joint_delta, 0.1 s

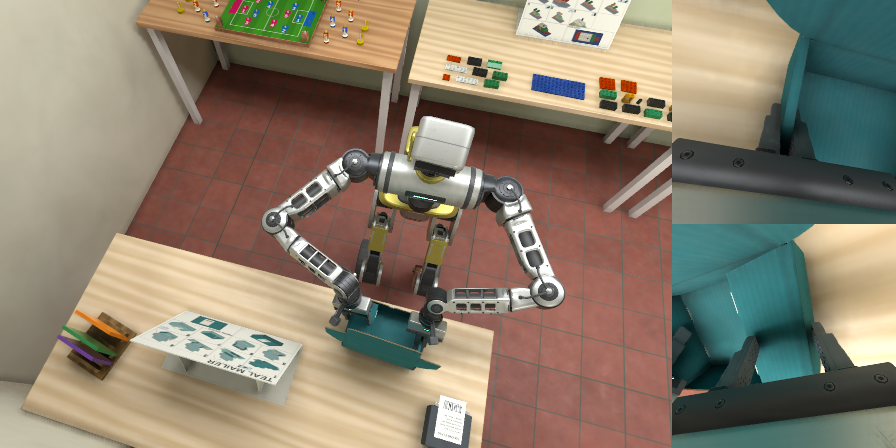R joints 70 45 -77 110 -107 76 69, 447 -120 849, 19 24 -95, -7 -96 -26, 63. L joints 83 32 -104 110 -133 70 85, 482 86 816, 51 -4 -86, -9 -100 0, 9. Torso joints 353. Base. Camera 752 -83 2188, -41 -13 -90, -24 97 -2

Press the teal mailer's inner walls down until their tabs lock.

R458545531505536415458499 L500499499497502499496491 B500500500
